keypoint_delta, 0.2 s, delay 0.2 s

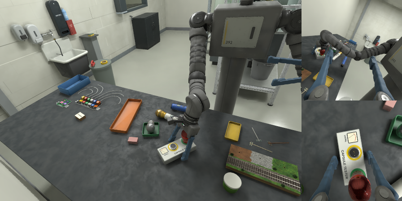R 59 639 465, -34 93 -16, -41 0 91, 100. L 470 348 600, -94 7 34, 32 -26 91, 124. Camera 661, -7 60 80, 99 11 0

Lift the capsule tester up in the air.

R498503500485499535518500462 L500500500488510463513490536
